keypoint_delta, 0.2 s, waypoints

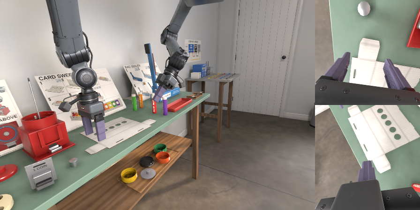R -18 199 752, -53 76 -36, -56 0 83, 0. L -247 265 550, 0 100 0, -77 1 64, 76. Base. Camera 1176, -2 29 96, 100 6 0

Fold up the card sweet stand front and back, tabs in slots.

R500500500502500497497500504 L499523502 B500500500
